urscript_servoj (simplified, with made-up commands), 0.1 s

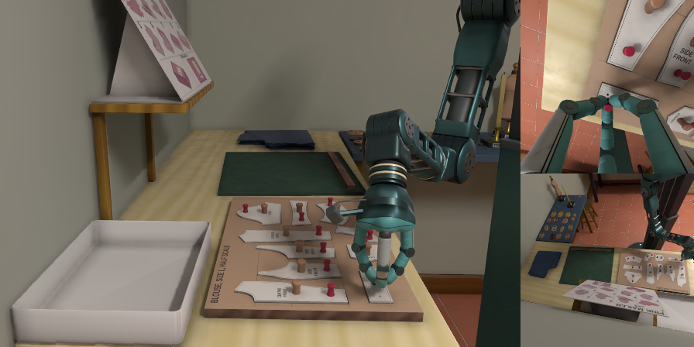R joints -109 19 99 19 -83 153, -101 414 56, 0 -1 -100, 76 -64 1, 5, tips 0 -9 152, 10 6 151, -10 6 151. Torso joints 673. Base. Camera -716 971 455, 85 -46 -27, -47 -88 0
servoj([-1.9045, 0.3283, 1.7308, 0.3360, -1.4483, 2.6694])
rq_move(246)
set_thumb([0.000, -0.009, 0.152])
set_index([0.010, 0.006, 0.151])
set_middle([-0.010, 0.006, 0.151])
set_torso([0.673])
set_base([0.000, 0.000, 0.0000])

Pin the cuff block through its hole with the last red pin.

servoj([-1.9044, 0.3169, 1.7074, 0.3379, -1.4130, 2.6564])
rq_move(255)
set_thumb([0.000, -0.001, 0.147])
set_index([0.001, 0.000, 0.146])
set_middle([0.000, 0.000, 0.145])
set_base([0.000, 0.000, 0.0002])
